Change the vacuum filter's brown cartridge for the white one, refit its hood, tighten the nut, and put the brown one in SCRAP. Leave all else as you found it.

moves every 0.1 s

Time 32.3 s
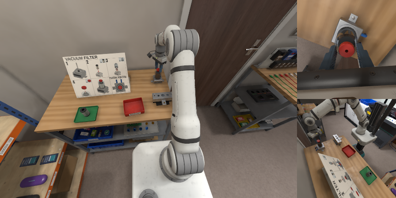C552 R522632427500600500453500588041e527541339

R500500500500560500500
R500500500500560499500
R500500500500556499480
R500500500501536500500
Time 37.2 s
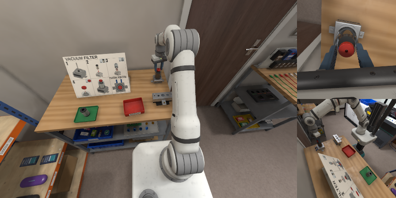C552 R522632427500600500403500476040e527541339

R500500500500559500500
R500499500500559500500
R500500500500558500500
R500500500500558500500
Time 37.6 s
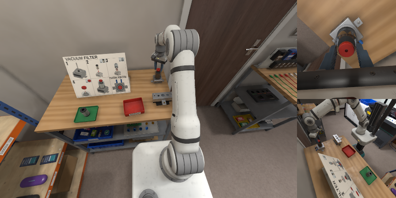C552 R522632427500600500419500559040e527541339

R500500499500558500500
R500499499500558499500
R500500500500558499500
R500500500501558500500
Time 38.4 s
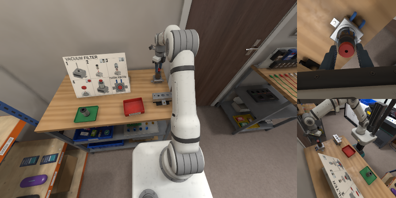C552 R522632427500600500572500569040e527542339

R500499499500534499500
hold
hold
R500500500501500500500
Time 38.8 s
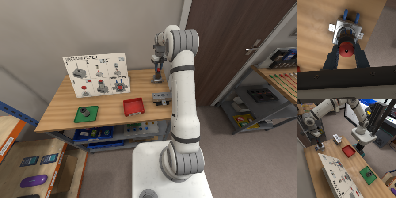C552 R522632427500600499590500544031e527542339

hold
hold
R500500500500476500500
R500500500500451500500
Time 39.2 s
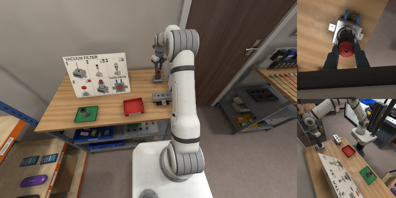C552 R522632427500600500583500556031e527542339

R500499500500442500500
R500499500499442500500
R500499500499442500500
R500499500499442501500
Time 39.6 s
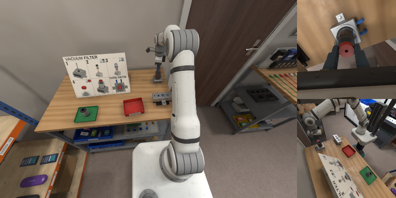C552 R522632427500600500511500599031e527541339

R500499500499442501500
R500499500499442500500
R500499500499442500500
R500499500499441500500
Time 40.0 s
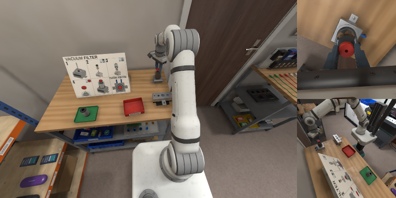C552 R522632427500600501431499573031e527541339

R500498500499441500500
R500498500499442500500
R500498500500442500500
R500498500500442500500
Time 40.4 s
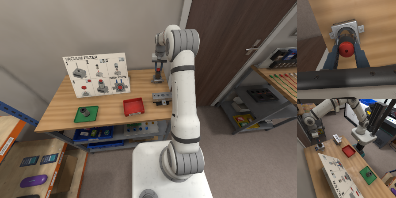C552 R522632427500600500400500494031e527541339

R500498500500442500500
R500498500500442500500
R500498500500441500500
R500498500500441500500
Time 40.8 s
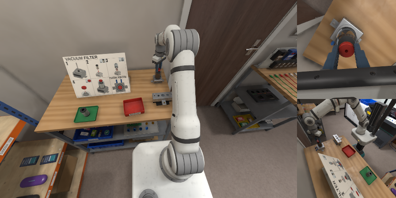C552 R522632427500600500440500420031e527541339

R500498500500442500500
R500497500499442500500
R500497500499442500500
R500497500499442500500
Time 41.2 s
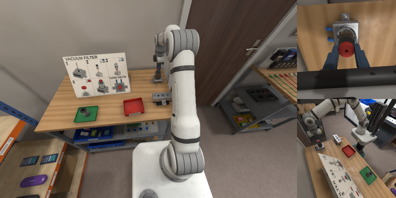C552 R522632427500600500523500403031e527541339

R500497500500441500500
R500497500499441500500
R500497500499442500500
R500501499499446501500
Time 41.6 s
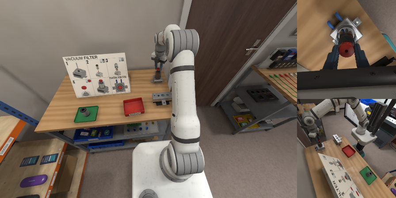C552 R522631427500600500589499455031e527541339

R500501499500466501500
R501500499500488500500
hold
R500500500500500500500
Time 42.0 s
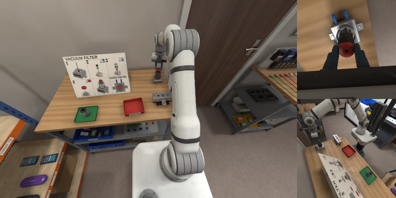C552 R522631427500600500599500484031e527541339

hold
R500498500
R499489500
R497479500
R485473501500501500500
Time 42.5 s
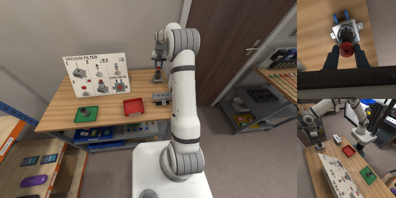C552 R521626427500600500599500484031e527540338

R471473502500503500500
R456483504500503500500
R447497505500503500500
R446515505500504500500
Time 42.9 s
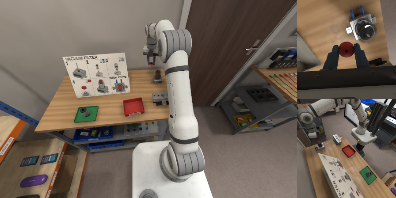C552 R504619429500600500598500480031e519542339

R452528504500504500500
R467542502500504500500
R481552501501503501500
R492556500
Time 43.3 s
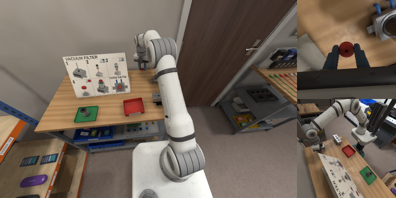C552 R489636430500600500597500474031e511551344

R498553500
R500546500500500500500
R500537500
R500524500
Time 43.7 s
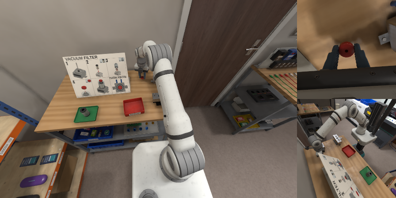C552 R488655430500600499597500474031e509558349

R500514500
R501506499
hold
hold
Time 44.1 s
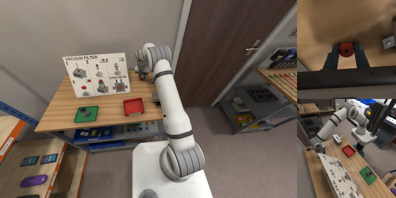C552 R488661430500600500597500474031e509560350

R500500500
R500500500500500500513
hold
hold
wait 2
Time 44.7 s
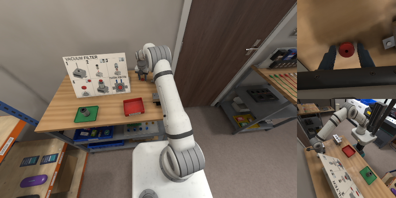C552 R488661430500600500597500474044e509560350

hold
R500497500
R500488500
R500476500500500500532
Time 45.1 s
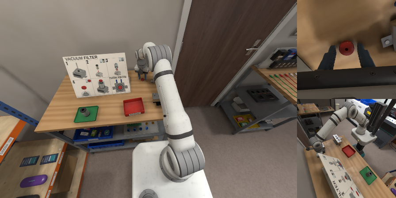C552 R488657430500600500597500474044e509559349

R500463500
R500453500500501500500
R502445500500508500500
R506443499500514500500
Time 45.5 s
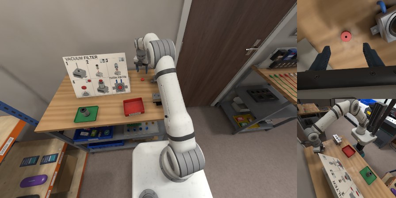C552 R489636430500600500594500467072e511551345

R520448498500518500500
R536459496500519500500
R549476496500520500500
R556493495499520500500
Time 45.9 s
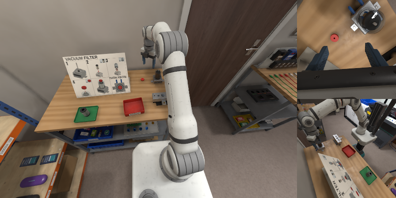C552 R505622429500600501581501441076e518543339

R554511495499518500500
R547524496500515500500
R528535497500509499500
R510539499
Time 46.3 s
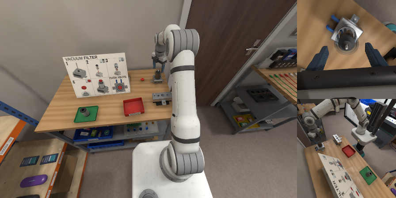C552 R522633427500600500569500427076e527541339

R501534500
R500523500500499500471
R500511499
R500503500
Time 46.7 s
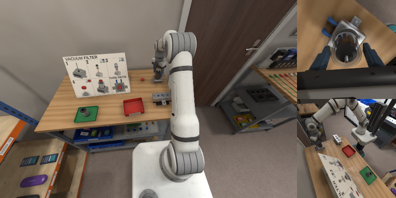C552 R522642427500600500569500428062e527545342

hold
hold
hold
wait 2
R500488500
